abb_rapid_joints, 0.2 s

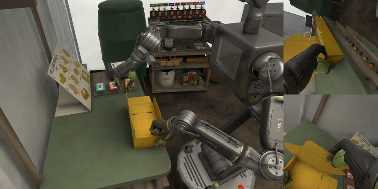R joints 96 8 -79 80 56 -90 72, 573 36 1024, 4 1 -100, 100 -5 4, 0, tips 15 38 123, 23 51 125, 6 51 124, -11 43 56, -22 41 51. L joints 30 44 -36 113 63 -64 -59, 473 155 812, 50 5 -86, 1 100 7, 22, tips 15 -33 124, 24 -72 125, 6 -69 124, -10 -43 56, -22 -42 51. Torso joints 360. Base. Camera 639 728 1504, -15 -79 -59, -98 22 -3
T_ROB_R: MoveAbsJ [95.6,8.0,-79.4,79.9,55.9,-90.3,71.8], vmax, fine, tool0;
T_ROB_R: g_MoveTo 0.0;
T_ROB_R: Set_thumb [14.7,38.3,123.4];
T_ROB_R: Set_index [22.6,51.0,125.3];
T_ROB_R: Set_middle [5.5,51.3,124.5];
T_ROB_R: Set_ring [-10.6,42.5,56.2];
T_ROB_R: Set_little [-22.0,41.4,51.3];
T_ROB_L: MoveAbsJ [30.2,44.3,-36.3,113.4,62.9,-64.4,-58.6], vmax, fine, tool0;
T_ROB_L: g_MoveTo 22.4;
T_ROB_L: Set_thumb [15.3,-33.2,124.0];
T_ROB_L: Set_index [23.5,-71.7,125.2];
T_ROB_L: Set_middle [6.1,-69.4,123.9];
T_ROB_L: Set_ring [-10.1,-43.1,56.0];
T_ROB_L: Set_little [-22.3,-42.2,51.4];
Set_torso [360.1];
Set_base [0.0,0.0,0.0];

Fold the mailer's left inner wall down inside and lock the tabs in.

T_ROB_R: MoveAbsJ [95.5,8.0,-79.5,79.9,55.8,-90.2,71.8], vmax, fine, tool0;
T_ROB_R: Set_thumb [16.7,56.7,116.2];
T_ROB_R: Set_index [20.6,41.0,121.2];
T_ROB_R: Set_middle [5.3,45.5,121.7];
T_ROB_R: Set_ring [-10.8,42.8,55.8];
T_ROB_R: Set_little [-21.3,40.5,51.9];
T_ROB_L: MoveAbsJ [29.8,44.2,-36.5,113.1,62.7,-63.9,-59.0], vmax, fine, tool0;
T_ROB_L: g_MoveTo 21.2;
T_ROB_L: Set_index [23.4,-70.2,124.8];
T_ROB_L: Set_middle [6.1,-68.2,124.5];
T_ROB_L: Set_ring [-10.1,-43.4,56.1];
T_ROB_L: Set_little [-21.9,-42.2,51.4];
Set_base [-0.1,-0.1,0.0];
